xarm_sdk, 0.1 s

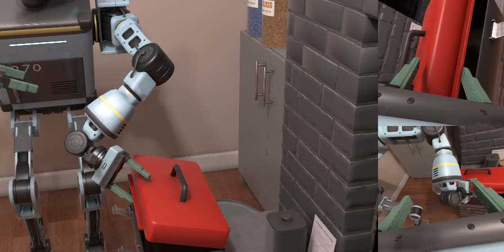R 528 -23 521, -30 86 -42, 95 31 -4, 110. L 595 241 214, 52 71 -48, -1 -55 -83, 74. Camera 1935 105 949, -90 19 -38, 21 98 -2
right.set_servo_cartesian([528.0, -22.8, 521.1, -174.4, -64.8, 103.1])
right.set_gripper_position(850)
left.set_servo_cartesian([594.8, 240.7, 213.7, -119.7, -16.2, -27.2])
left.set_gripper_position(570)

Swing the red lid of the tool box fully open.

right.set_servo_cartesian([527.9, -22.6, 521.0, -174.4, -64.8, 103.1])
left.set_servo_cartesian([595.8, 265.6, 256.1, -122.5, -17.3, -25.9])
left.set_gripper_position(564)
